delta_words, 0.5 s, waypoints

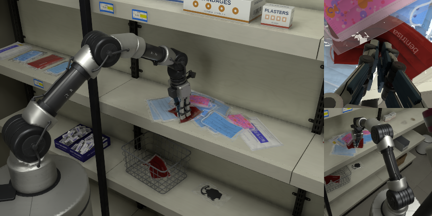R 91 799 1367, 16 98 14, 56 3 -83, 7. Camera 1270, 0 49 87, 100 0 0

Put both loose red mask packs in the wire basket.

R left 5 up 44 near 8 tipaway 3 tipright 4 close 2
